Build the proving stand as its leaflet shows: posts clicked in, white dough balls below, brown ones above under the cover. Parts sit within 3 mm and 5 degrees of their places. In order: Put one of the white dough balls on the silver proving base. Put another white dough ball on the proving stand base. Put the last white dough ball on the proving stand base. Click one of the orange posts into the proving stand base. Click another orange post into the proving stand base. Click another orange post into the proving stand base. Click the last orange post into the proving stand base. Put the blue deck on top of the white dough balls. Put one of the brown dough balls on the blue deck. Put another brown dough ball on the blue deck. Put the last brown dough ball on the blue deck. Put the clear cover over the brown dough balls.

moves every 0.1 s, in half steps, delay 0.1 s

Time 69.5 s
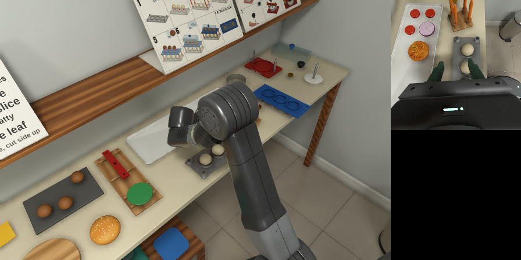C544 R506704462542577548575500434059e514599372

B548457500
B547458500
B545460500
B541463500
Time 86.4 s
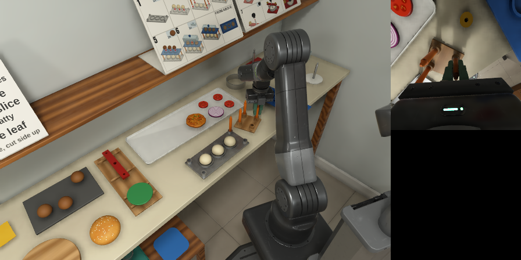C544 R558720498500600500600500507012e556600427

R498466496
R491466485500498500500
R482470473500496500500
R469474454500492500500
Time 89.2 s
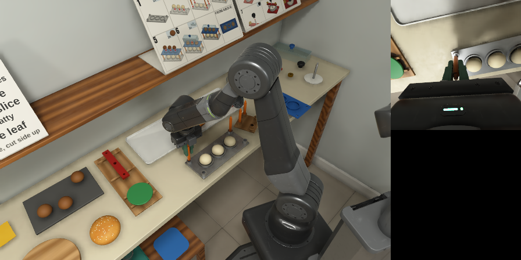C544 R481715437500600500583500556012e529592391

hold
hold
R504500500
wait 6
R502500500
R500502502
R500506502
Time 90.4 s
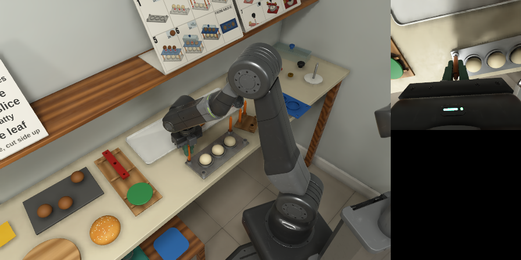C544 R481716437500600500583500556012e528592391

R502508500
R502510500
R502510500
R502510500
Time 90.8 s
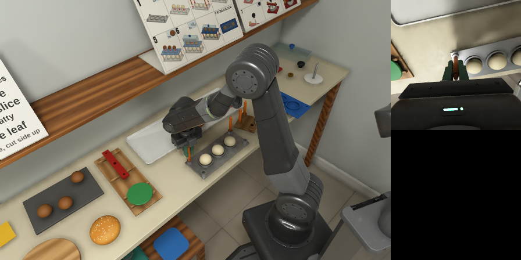C544 R481718437500600500583500556012e527593392

R502510498500500500500
R502510498
R502510500
R502510500
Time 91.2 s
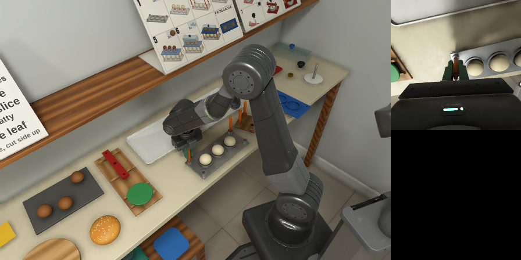C544 R481720437500600500583500556012e526594393

R502514500
R502520500
R502498500
hold
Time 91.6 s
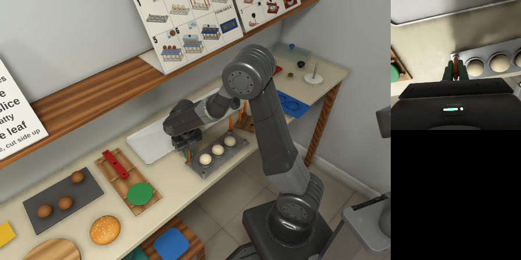C544 R481720437500600500583500556012e526594393

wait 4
R502496500
R502494500
hold
hold
hold
R502498498
hold
hold
hold
R502498500500500500522
hold
hold
hold
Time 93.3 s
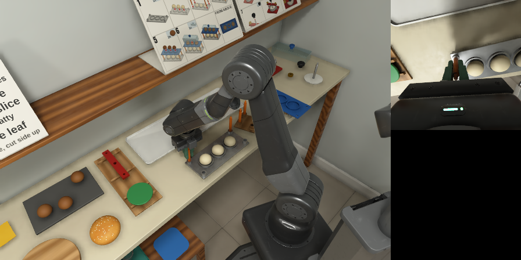C544 R481720437500600500583500556012e526594393

hold
hold
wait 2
R498488506
R493476516
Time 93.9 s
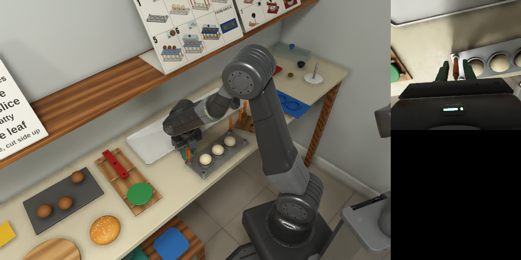C544 R480719438500600500583500556034e526593393

R490466527500502500500
R493462540
R511460553500506500500
R530460564500510500500
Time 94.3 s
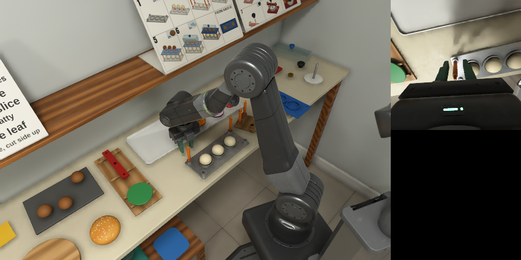C544 R479712447500600500584500554034e528593395

R550460567500510500500
R566464566500510500500
R578468565502510500500
R582472564502510500500
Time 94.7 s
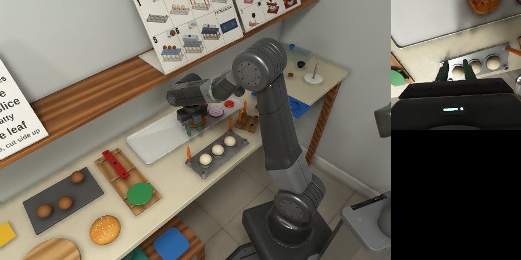C544 R491705460500600500588500548034e536591399

R584474560500510500500
R586478558500508500500
R588486558500508498500
R588490558500510498500
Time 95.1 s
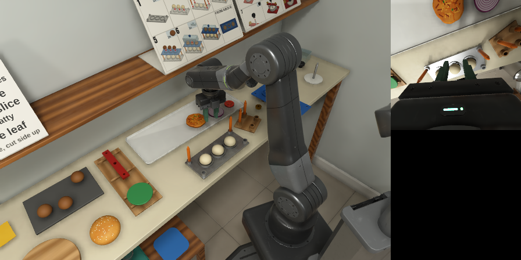C544 R509699473499600500591501542034e543591404

R587494556500510500500
R585498552502508500500
R575500545502506498500
R564502536500506498500
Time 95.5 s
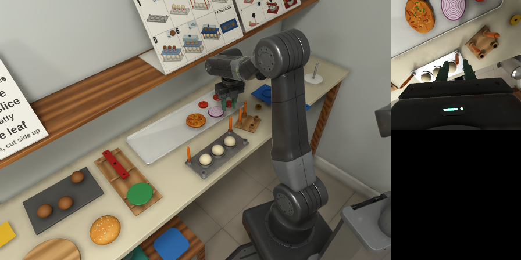C544 R530699487500600500594500535034e549592410

R548502527500506498500
R533500518
R519500509
R510500503
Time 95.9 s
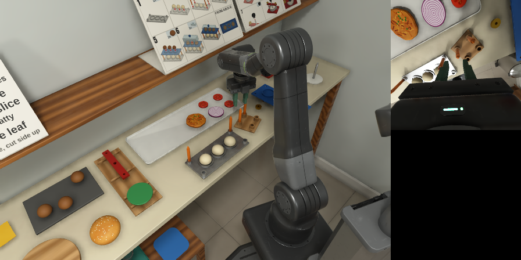C544 R538699492500600500595500532034e551593413

R504498500500502500500
hold
hold
hold
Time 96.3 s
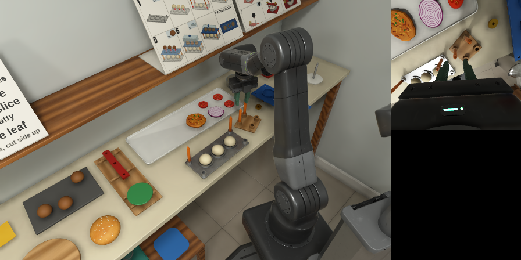C544 R539699492500600499595500532034e551593414

hold
hold
R498500496
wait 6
R500520498
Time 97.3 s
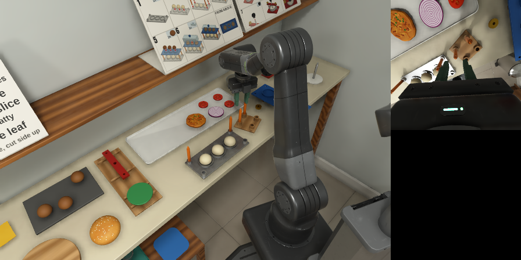C544 R538699492500600500595500532034e551593413

R500544498502498500500
R500556498
R500556498
R500554498
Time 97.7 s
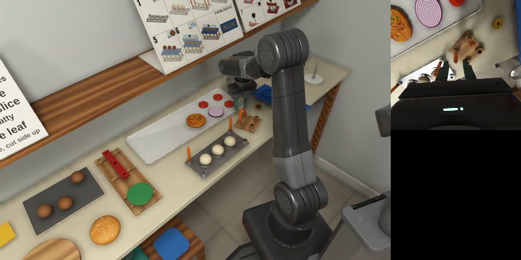C544 R538709492500600500595500532034e549596419

R500550498
R500540498
R500530498
R500516498
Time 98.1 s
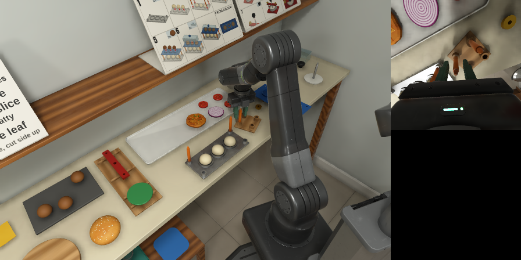C544 R538720492500600500595500532034e547599424

hold
hold
R500498498500500500466
hold
hold
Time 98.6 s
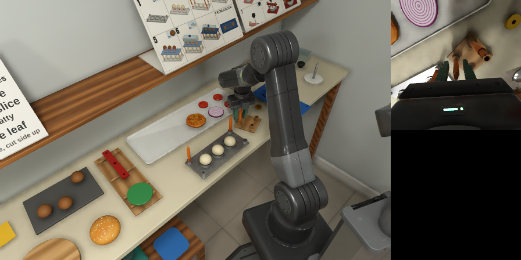C544 R538721492500600500595500532030e547599424

hold
hold
hold
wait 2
R502488498
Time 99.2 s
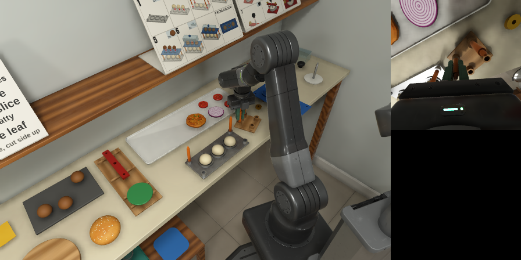C544 R538721492500600500595500532012e547599424

R502478498
R500468498
R500464496
R503466484
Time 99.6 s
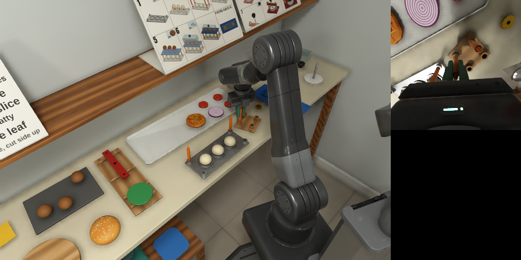C544 R538715492500600500595500532012e548597420

R506470466
R508476442
R507482424
R508488416
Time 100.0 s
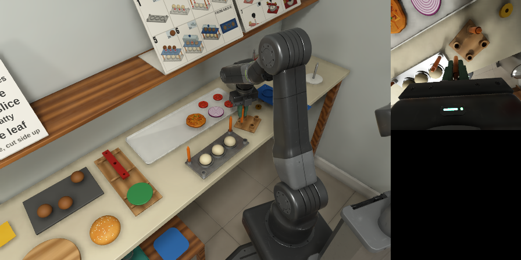C544 R539710480500600501595500532012e551591410

R508496416
R507506428
R506516444
R502524466
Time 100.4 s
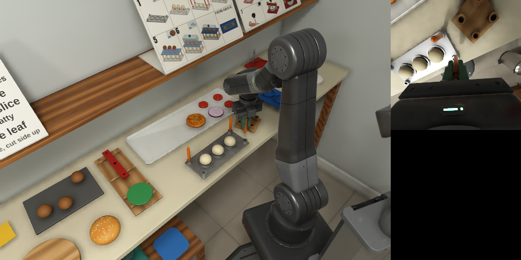C544 R541711465500600500595499532012e553587400

R501524484
R500518494
R500510498
hold
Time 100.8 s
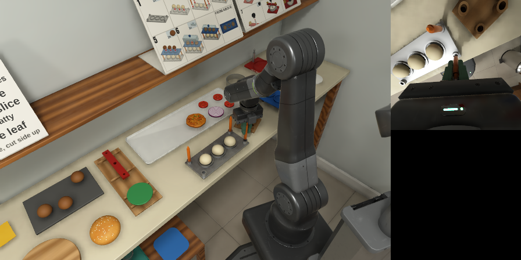C544 R541715463500600500595500532012e552588401

hold
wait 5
R500504500500500502500
R500508500
R500508498
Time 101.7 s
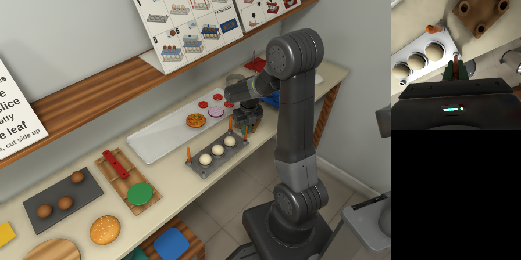C544 R541716463500600500595500532012e552588402

R500508498
R500510498
R502510500
R502510500
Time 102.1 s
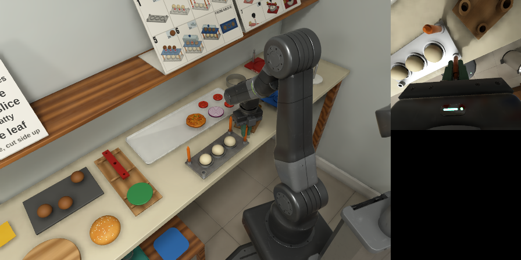C544 R541718463500600500595500532012e551589404

R500510498
R500510498
R500510500
R500512500
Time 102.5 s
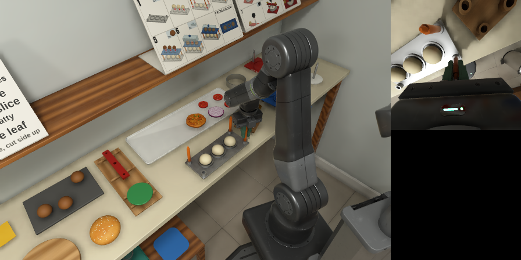C544 R541720463500600500595500533012e551590405

R500516500
R500498500
hold
hold
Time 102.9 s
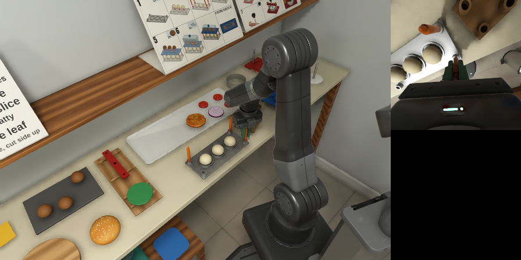C544 R541721463500600500595500532012e551590405

hold
hold
hold
R500496500
R500494500
hold
hold
hold
R500498498
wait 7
R500500498500500500522
hold
hold
hold
hold
